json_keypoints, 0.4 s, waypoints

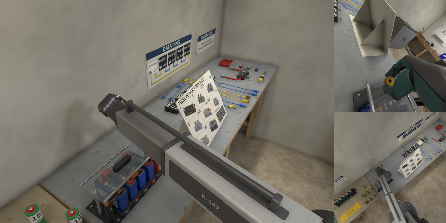R 639 -244 152, 0 -1 -100, -76 -65 1, 20, tips 15 29 122, 24 61 123, 6 67 123, -8 29 64, -17 31 57. Base. Camera 177 283 762, 46 -70 -55, -83 -55 0
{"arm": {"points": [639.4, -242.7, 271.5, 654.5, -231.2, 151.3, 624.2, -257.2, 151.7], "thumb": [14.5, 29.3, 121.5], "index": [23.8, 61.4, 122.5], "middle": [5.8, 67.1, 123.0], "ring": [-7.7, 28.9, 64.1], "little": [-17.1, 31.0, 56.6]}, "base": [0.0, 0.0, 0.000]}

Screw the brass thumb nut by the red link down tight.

{"arm": {"points": [640.0, -243.7, 272.8, 654.7, -230.2, 152.7, 624.8, -257.6, 152.8], "thumb": [14.7, 28.2, 121.6], "index": [24.0, 61.9, 121.7], "middle": [5.9, 68.3, 123.0], "ring": [-8.7, 28.9, 64.1], "little": [-18.1, 31.0, 56.6]}, "base": [0.0, 0.1, 0.000]}
